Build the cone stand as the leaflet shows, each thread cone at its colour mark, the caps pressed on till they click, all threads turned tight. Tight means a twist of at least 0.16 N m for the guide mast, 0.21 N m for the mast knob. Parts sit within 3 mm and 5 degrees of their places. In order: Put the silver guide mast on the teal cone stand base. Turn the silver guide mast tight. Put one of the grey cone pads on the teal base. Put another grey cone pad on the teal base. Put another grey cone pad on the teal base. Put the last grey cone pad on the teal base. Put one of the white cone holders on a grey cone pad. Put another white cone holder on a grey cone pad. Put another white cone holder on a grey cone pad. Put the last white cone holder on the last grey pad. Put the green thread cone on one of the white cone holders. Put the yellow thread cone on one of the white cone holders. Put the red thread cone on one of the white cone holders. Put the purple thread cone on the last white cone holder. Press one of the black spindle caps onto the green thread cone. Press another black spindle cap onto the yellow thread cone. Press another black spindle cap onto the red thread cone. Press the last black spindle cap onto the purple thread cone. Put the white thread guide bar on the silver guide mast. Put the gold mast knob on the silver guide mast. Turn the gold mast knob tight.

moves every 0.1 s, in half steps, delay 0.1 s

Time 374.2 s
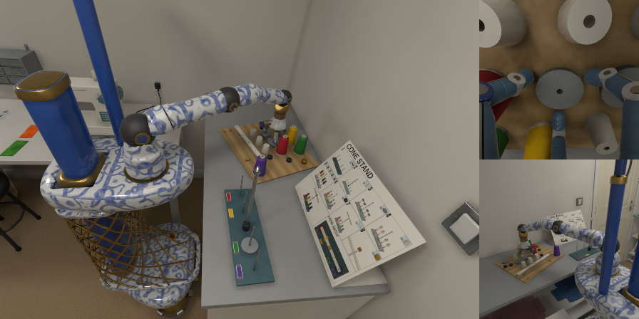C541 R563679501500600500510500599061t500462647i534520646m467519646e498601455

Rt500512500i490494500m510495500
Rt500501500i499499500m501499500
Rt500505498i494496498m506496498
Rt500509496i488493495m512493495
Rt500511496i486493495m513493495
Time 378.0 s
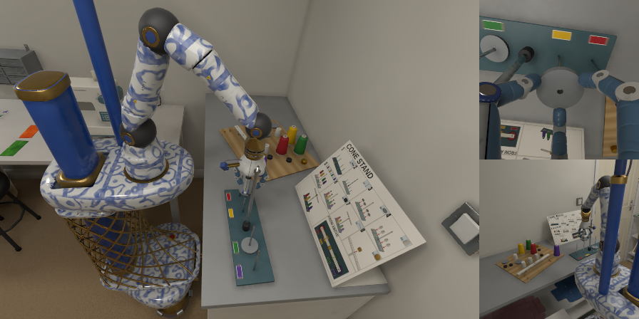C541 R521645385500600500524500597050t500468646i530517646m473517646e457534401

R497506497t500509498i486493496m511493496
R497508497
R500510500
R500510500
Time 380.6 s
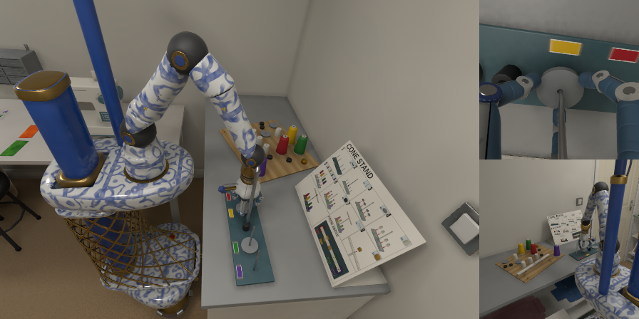C541 R520671384500600500524500597051t500467646i530517646m471517646e474543395

Rt500498500i501501500m499501500
Rt500498500i502501500m498501500
Rt500494500i505502500m495503500
Rt500492500i506503500m493504500
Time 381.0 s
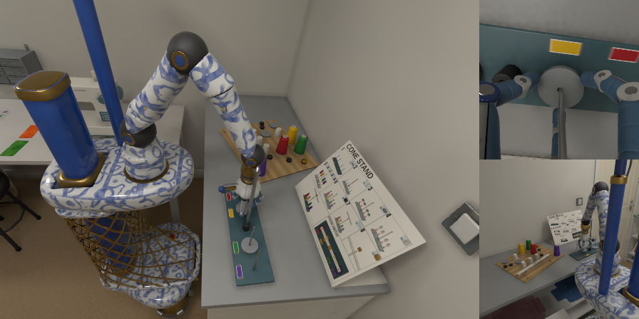C541 R520671384500600500524500597056t500464646i532519646m469518646e474543395

hold
hold
R499496501
R495482509500502500500
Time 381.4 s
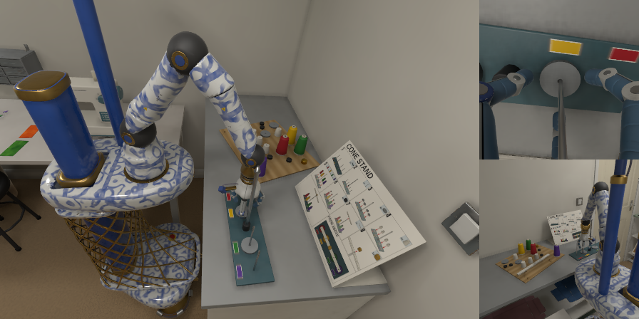C541 R520671384500600500524500597069t500457646i537521646m463521646e473543396

R488466522500504500500
R474456547500508500500
R464454576500512500500
R466458591500510500500
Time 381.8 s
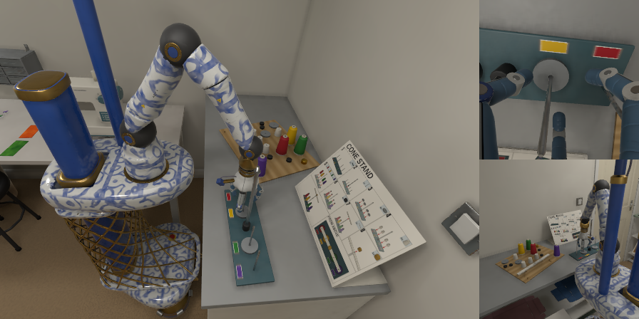C541 R517664392501600500528500596070t500457646i537521646m463521646e464537402

R474464600501506501500
R484470607
R494472610501498501500
R506476610501492501500
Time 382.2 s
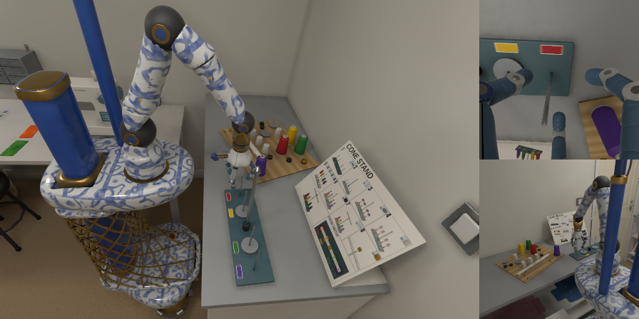C541 R512656414501600500532500595070t500457646i537521646m463521646e457533411

R516480609501488501500
R530484608501484501500
R540488606501482501500
R551494601501480501500
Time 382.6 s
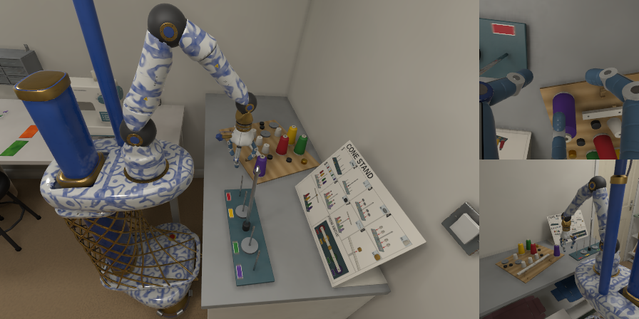C541 R517652437500600499523500597070t500457646i537521646m463521646e462535418

R559498595501480499500
R569506590501478499500
R571512582503478500500
R562514562503480500500
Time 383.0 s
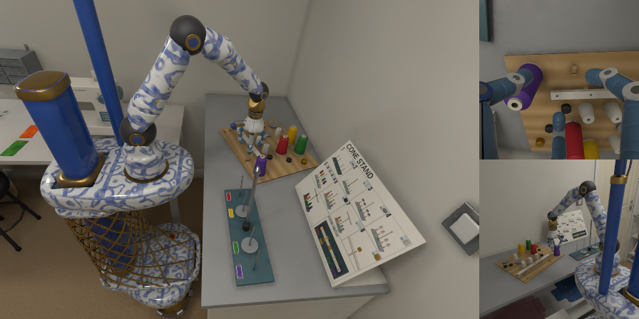C541 R530653457500600499507501600070t500457646i537521646m463521646e475544425

R546512541501486499500
R526506522503492497500
hold
hold
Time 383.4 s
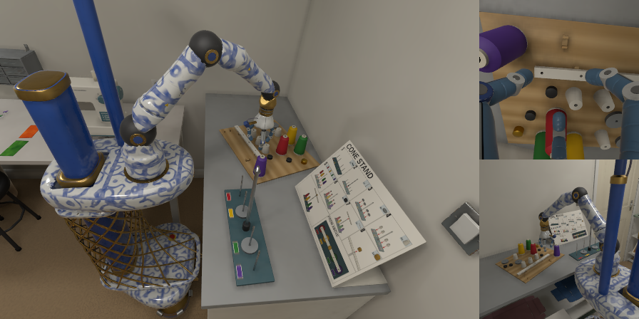C541 R539655465499600500498500600070t500457646i537521646m463521646e481549428

hold
R501500499
B504501500
B509503500
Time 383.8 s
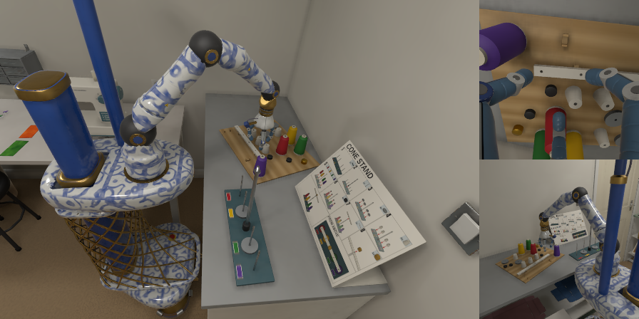C541 R539655465500600501498499600070t500457646i537521646m463521646e481549428

B510503500
hold
hold
hold
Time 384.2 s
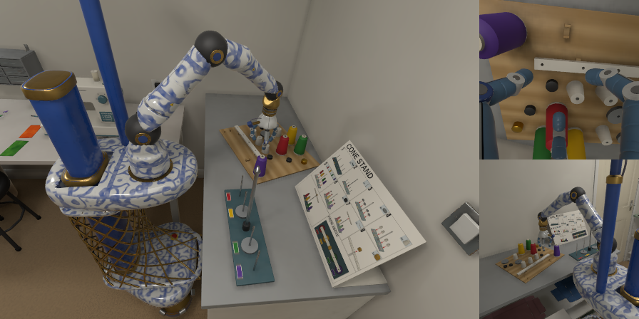C541 R542655466500600501498499600070t500457646i537521646m463521646e483549429

hold
hold
hold
R500488506
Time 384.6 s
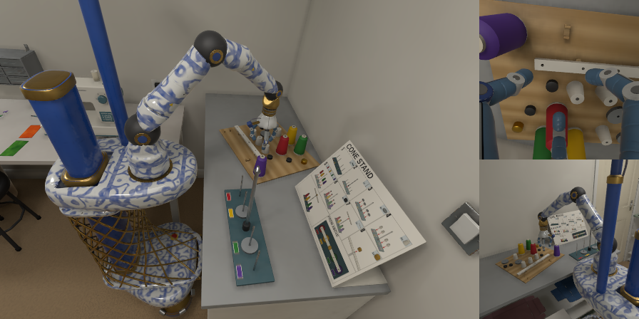C541 R542655466500600501498499600070t500457646i537521646m463521646e483549429

R503478517500498500500
R510486542500496500500
R519502570500494500500
R524516591500494500500
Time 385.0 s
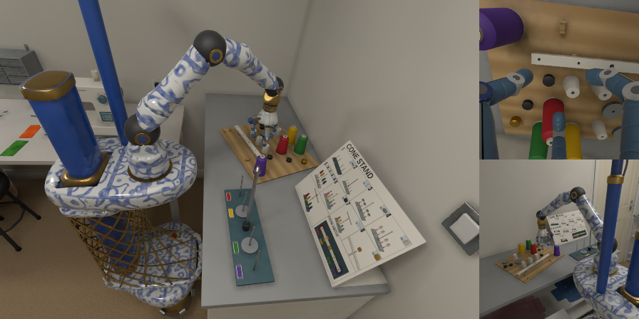C541 R544652472500600501496499600070t500457646i537521646m463521646e485552433

R524522600500492500500
R524526603500492500500
R524528603501492499500
R521534603501490499500
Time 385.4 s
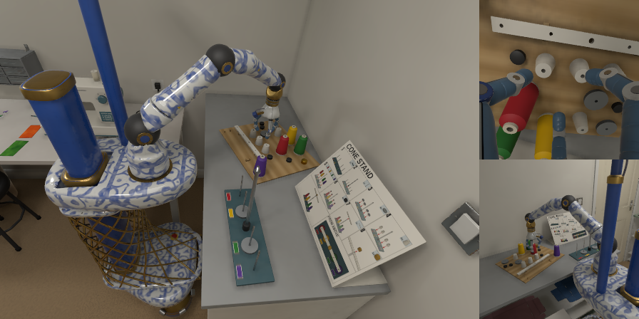C541 R549657493499600500491500600070t500457646i537521646m463521646e492567447

R520540599501490499500
R517552593501490499500
R513560579503490497500
R507558554
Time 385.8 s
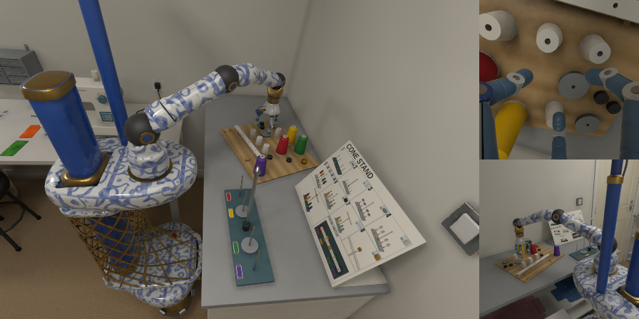C541 R553666514499600499483500599070t500457646i537521646m463521646e495591461

R504548528501496499500
R502528510
hold
hold
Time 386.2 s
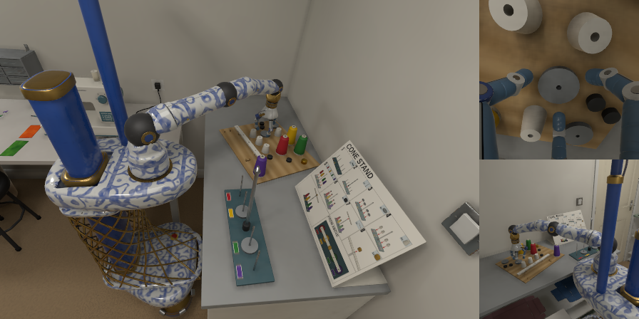C541 R554675519499600500480500598070t500457646i537521646m463521646e495600465

hold
hold
R503516500
R504530501501502499500
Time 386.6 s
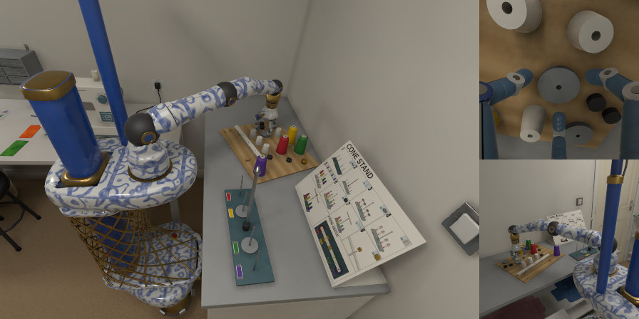C541 R554675519500600500480500598070t500457646i537521646m463521646e495601465

R503524503
hold
hold
R500502500
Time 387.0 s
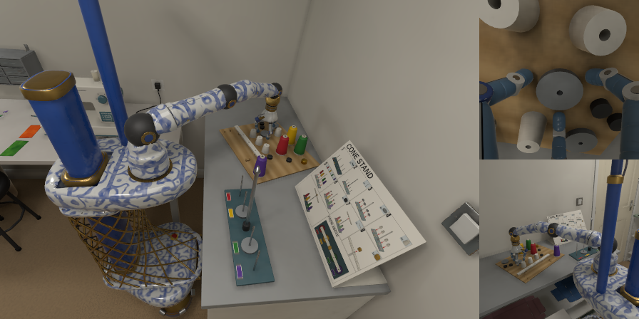C541 R554679520500600500481500598070t500457646i537521646m463521646e495602465

R500504500t500499500
hold
Rt500499501
hold
R500504500500500500500
hold
Rt500502500i498499500m502499500
Rt500508500i493496501m507496501
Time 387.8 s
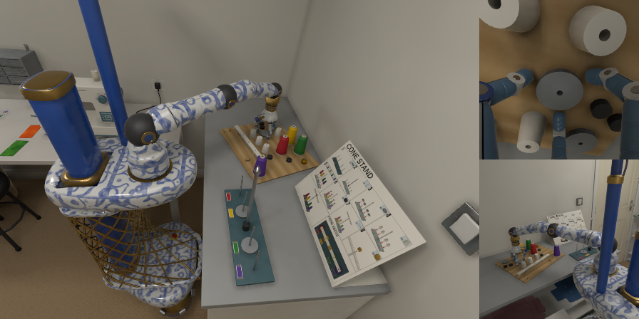C541 R554679520501600500481500598070t500457647i537521646m463521646e495603465

R500502500t500512500i490494501m510494501
Rt500512500i490494500m510494500
R503500500t500508500i488493500m506497500
R503482494t500502499i496498499m503498499
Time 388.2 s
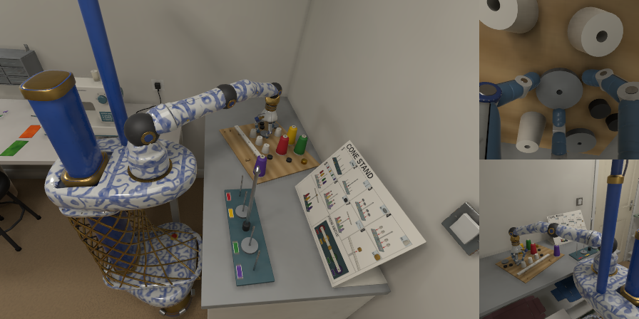C541 R554678520500600500481500598053t500467647i532518648m471517647e495602465

R498460487t500506498i493496497m509494497
R489444465500504500500t500511496i488493495m514491494
R483442442500508500500t500512496i486492495m515491494
R477444423500508500500
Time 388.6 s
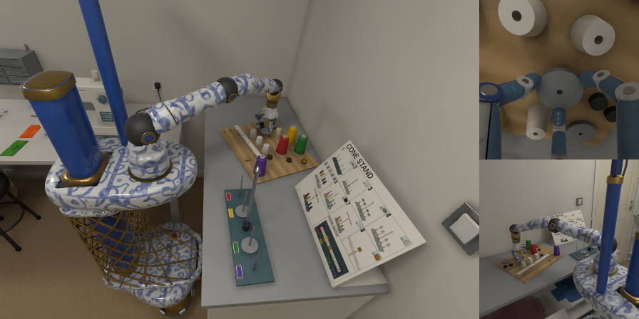C541 R553670514501600500483500599051t500468647i531518647m472516646e495584458

R472448413499510501500
R472452407499510501500
R472456405499510501500
R471460403497510503500
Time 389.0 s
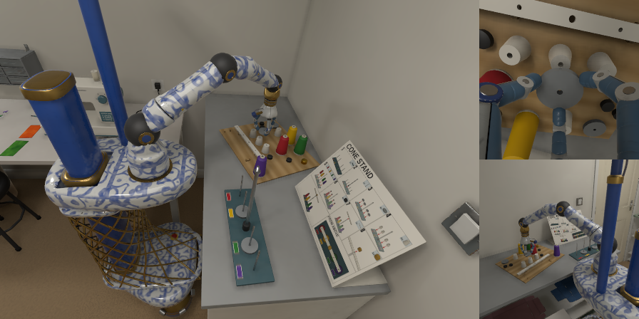C541 R547660496501600501490499600050t500468647i531518647m472516646e490562444

R469464402497510503500
R469466402499510501500
R469468399500512503500
R469470399499512504500i487492496m513490495
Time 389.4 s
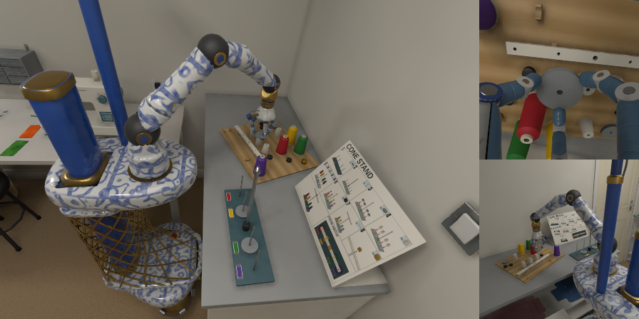C541 R540652475501600501498499600050t500468647i531518647m472516646e481548431

R469472399497510503500
R469474399499510501500
R470476398499510501500
R470478398499510501500
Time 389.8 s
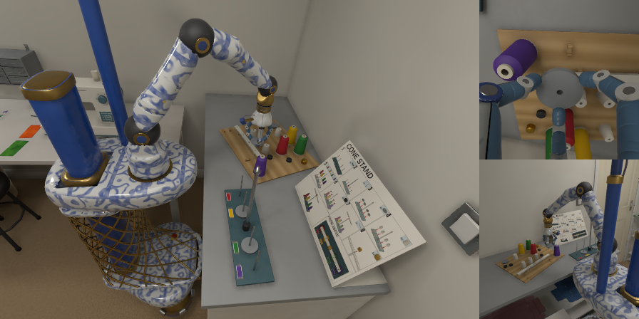C541 R533646453501600501506499600050t500468647i531518647m472516646e471538420

R470480398499512501500
R470482398499512501500
R470486395499510501500
R470490395499510501500
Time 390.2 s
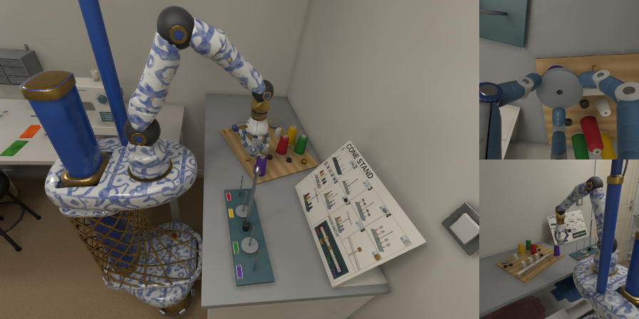C541 R526643431501600501515499599050t500468647i531518647m472516646e460533413

R470494398499512501500
R472500405499510501500
R475506419499508501500
R484516447499506501500
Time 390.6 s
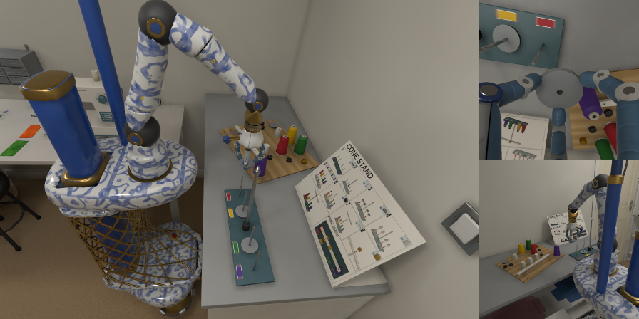C541 R519642410500600501522499598050t500468647i531518647m472516646e453531409

R492522471
R498516490
hold
hold
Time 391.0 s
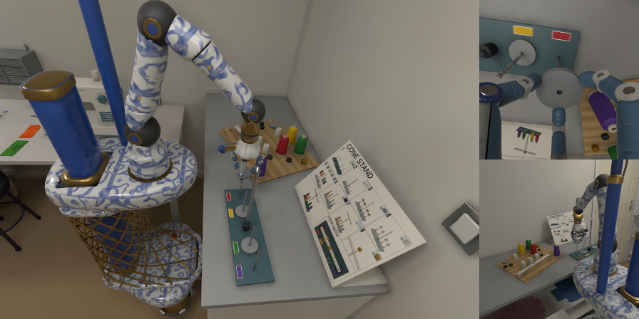C541 R518645405500600501524499597050t500468647i531518647m472516646e455531408

hold
hold
R499502499
R497506497
R497510497
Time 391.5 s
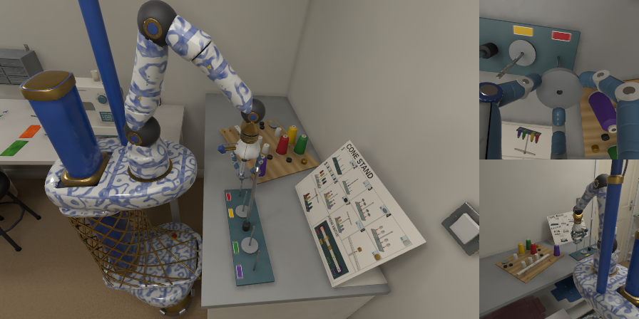C541 R518646405500600500524500597050t500468647i531518647m472516646e455531408

R499510499i488492496m513489495
R500508500
R500508500
R500506500
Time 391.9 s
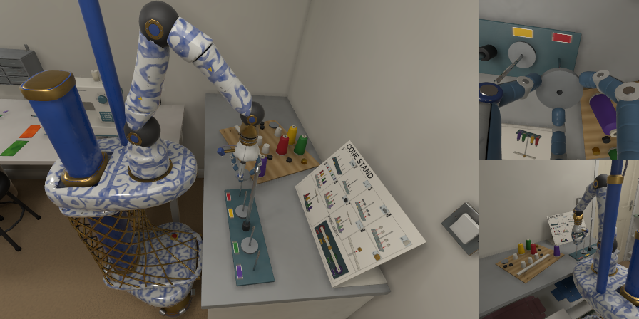C541 R517648404500600500524500597050t500468647i530517647m472515646e456532408

hold
hold
R500520500
R500542500
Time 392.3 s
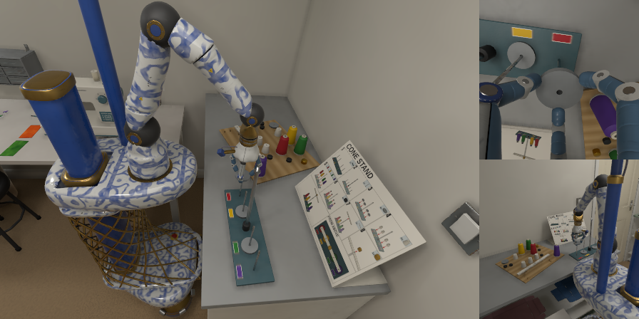C541 R517649404500600500524500597050t500468647i530517647m471515646e458532407

R500556500i489492496
R500560500
R500562500
R500560500
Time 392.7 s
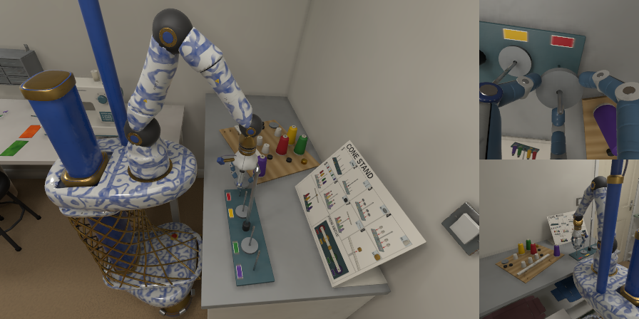C541 R517661404499600500524500597050t500468647i530517646m471515646e467536406

R500550500
R500536500
R497520500
Rt499512496i490492497m514490494
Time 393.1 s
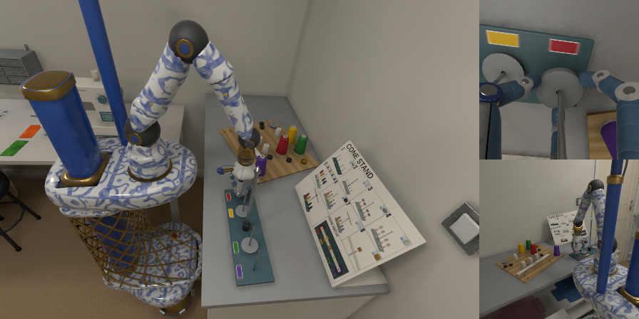C541 R517671404499600500524500597050t500468647i530517646m471515646e474540405

R500498500
hold
hold
R500500500
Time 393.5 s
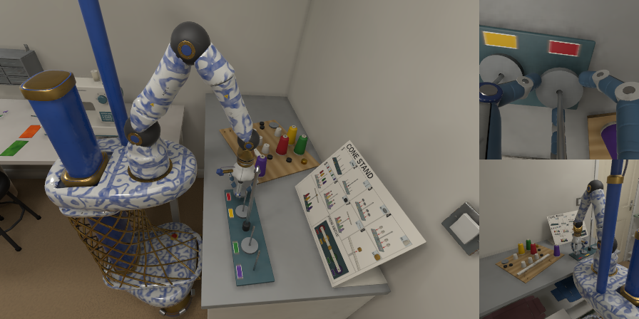C541 R517671404500600500524500597050t500468647i531517647m472515646e474540405

Rt500506498i495496499m507495498
Rt500501500i499500500m500500501
Rt500499500i501501500m499500500
Rt500499500i501501500m499500500
Rt500498500i502501500m499501499
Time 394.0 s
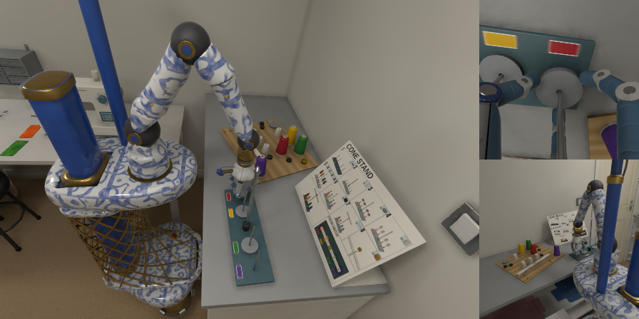C541 R517671404500600500524500597054t500466647i532518647m470516647e474540405

Rt500498500i502501500m498501500
Rt500491500i507504500m492505500
Rt500487500i510506500m488507500
Ri507505500
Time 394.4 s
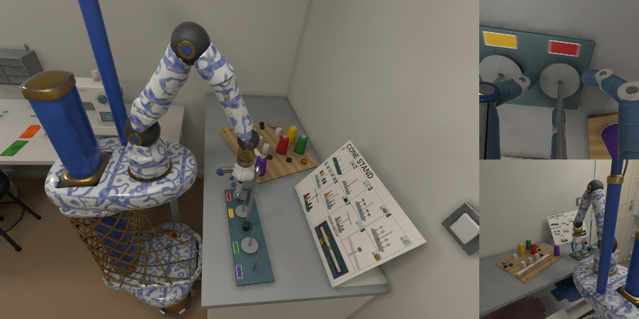C541 R517671404500600500524500597065t500460647i537520647m466519647e474540405

hold
Rm498502500
hold
R497492506
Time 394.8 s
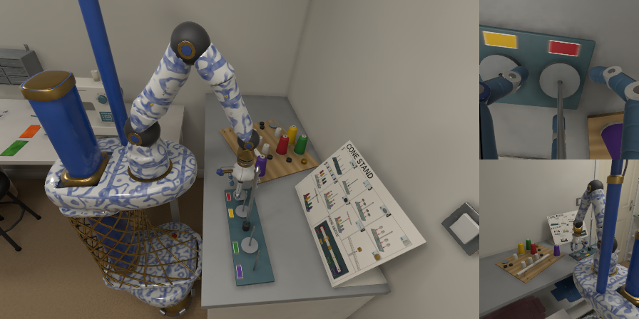C541 R517671404500600500524500597080t500452647i542524647m458524647e474540405

R493476513499502499500
R483468536500504497500
R472468567501506499500
R471472591501508499500
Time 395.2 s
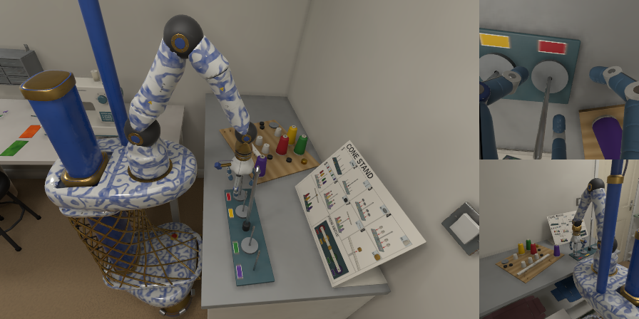C541 R514666412501600500527499596081t500452647i542524647m458524647e467536410

R479476604501506499500
R493482609503504497500
R506486610503502497500
R517488610503498497500
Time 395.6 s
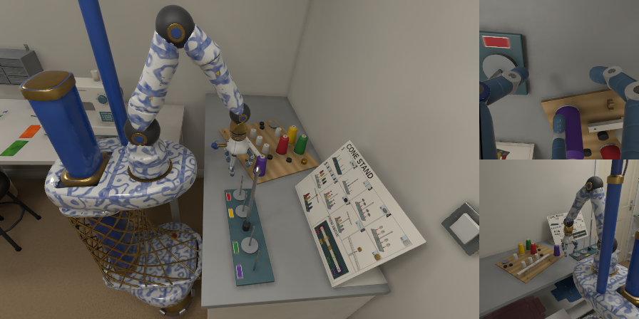C541 R512661435504600501530498595081t500452647i542524647m458524647e463534418

R526490610503496497500
R530492608503498497500
R535494605503498494500
R540496604504496493500
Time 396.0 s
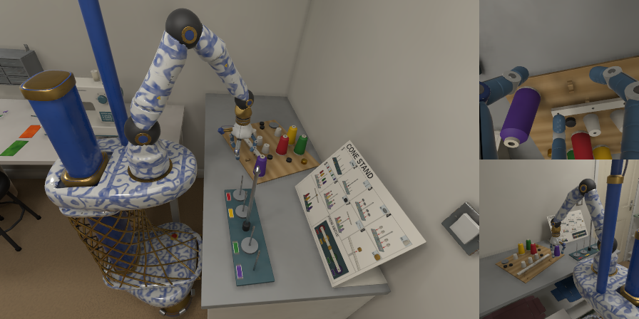C541 R519659459506600501528497596081t500452647i542524647m458524647e468538428

R544498602504496493500
R547498602504494493500
R547500599505494491500
R549500599505496491500
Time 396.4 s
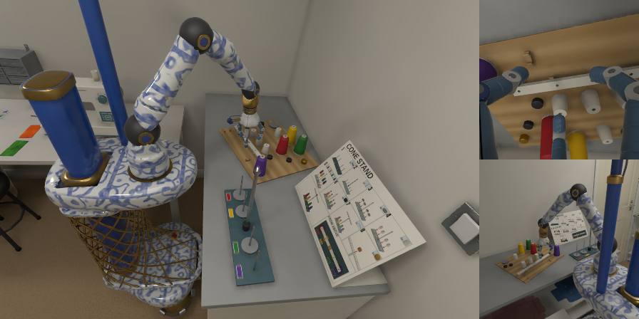C541 R529659481511599504524494597081t500452647i542524647m458524647e474545438

R551502598505496489500
R552504599507496487500
R554504598505494486500
R556506595507494484500
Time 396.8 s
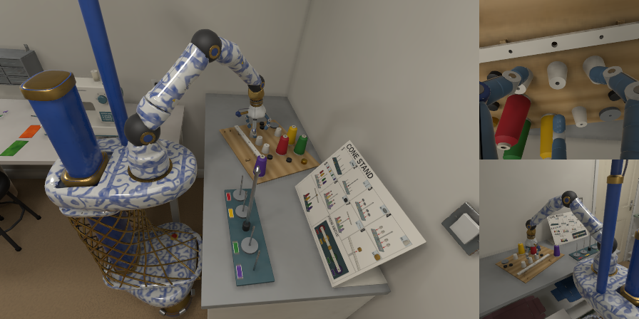C541 R541660502518598507521489597081t500452647i542524647m458524647e480555449

R558508593508494483500
R559510592508496480500
R560512593508496480500
R562516589508494477500
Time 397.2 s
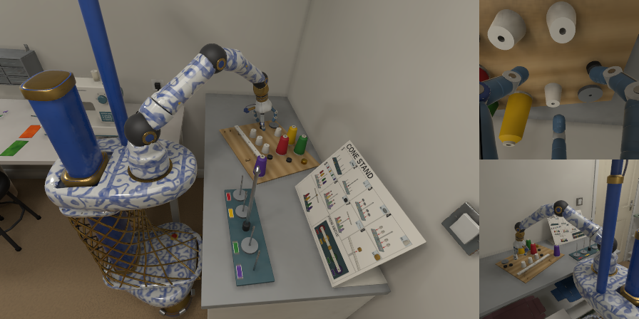C541 R553662522530595512516483597081t500452647i542524647m458524647e484569461

R566520587511492474500
R567524583511492471500
R564526575511494471500
R552528558509496476500
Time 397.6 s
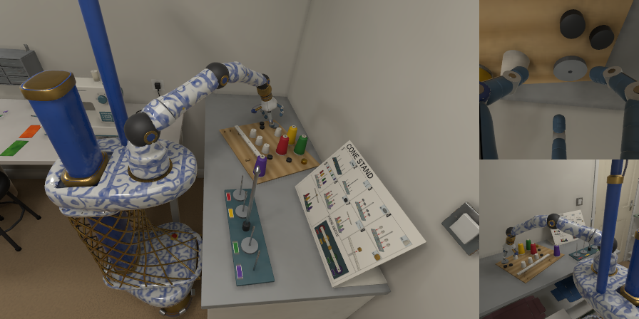C541 R567666541545587519507475597081t500452647i542524647m458524647e486589471

R536530534507498484500
R520524516504498490500
hold
hold
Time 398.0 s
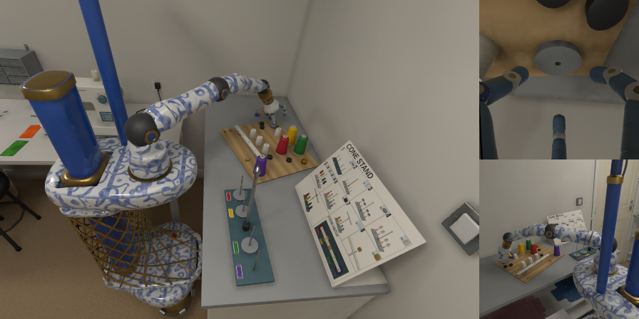C541 R572671546551583522504472596081t500452647i542524647m458524647e486600474

R503498500
hold
hold
hold
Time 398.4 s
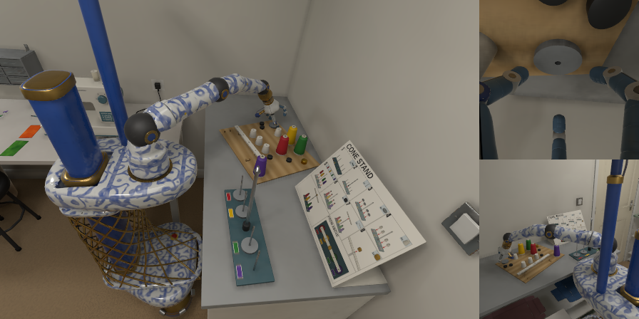C541 R572671546551583522503472596081t500452647i542524647m458524647e486600474

R500512497
R500524497500498500500
R500520497
hold
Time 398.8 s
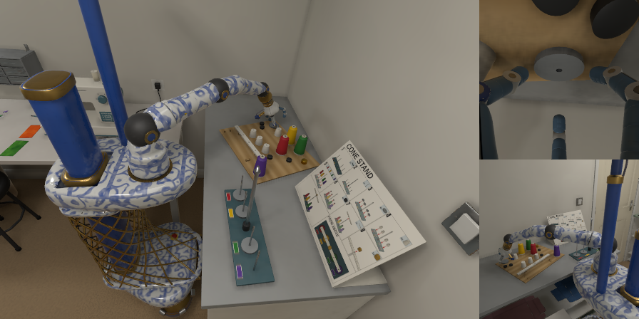C541 R572674545551583523503472596081t500452647i542524647m458524647e487601473

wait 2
R500500500
R500504500
R500508500
R500508500
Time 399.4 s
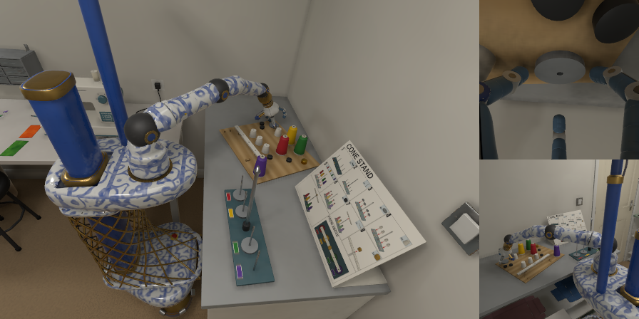C541 R572675545551583523503472596081t500452647i542524647m458524647e487602474

R500500500
hold
Rt500499500
hold
